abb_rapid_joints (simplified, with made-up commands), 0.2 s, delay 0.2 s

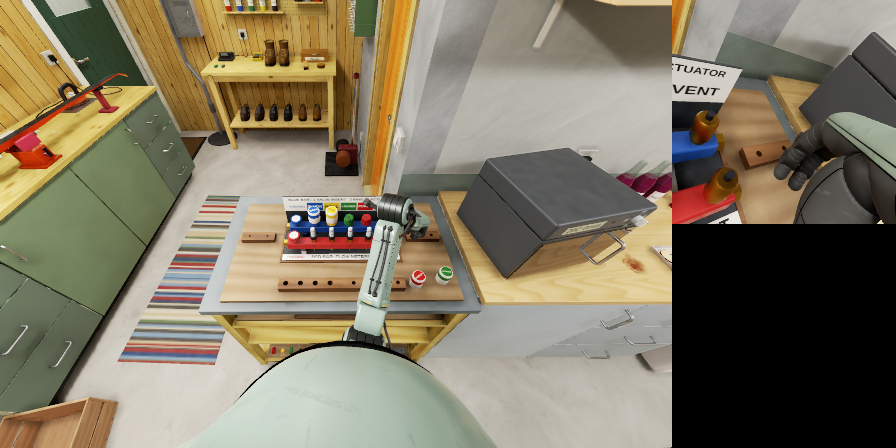R joints 10 22 111 -21 -101 24, 635 -153 1030, -1 -1 -100, 72 -70 0, 56, tips 19 18 148, 31 94 150, 8 94 150, -13 48 79. Torso joints 703. Base. Head 7 49. Camera 107 9 1680, 65 8 -75, 12 -99 0
MoveAbsJ [9.9,21.7,111.5,-20.5,-100.7,24.3], v10, fine, tool0;
g_MoveTo 56.4;
Set_thumb [19.4,18.1,148.5];
Set_index [31.0,93.6,150.0];
Set_middle [8.1,93.6,149.9];
Set_ring [-13.3,48.3,79.3];
Set_torso [703.2];
Set_base [0.0,0.0,0.0];
Set_head [7.0,49.0];

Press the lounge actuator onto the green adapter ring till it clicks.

MoveAbsJ [22.0,17.9,110.7,-13.2,-93.6,16.5], v300, fine, tool0;
g_MoveTo 56.7;
Set_thumb [19.7,17.9,148.5];
Set_index [31.1,93.5,150.0];
Set_middle [8.1,93.5,150.0];
Set_ring [-13.3,48.3,79.4];
Set_head [6.9,49.0];
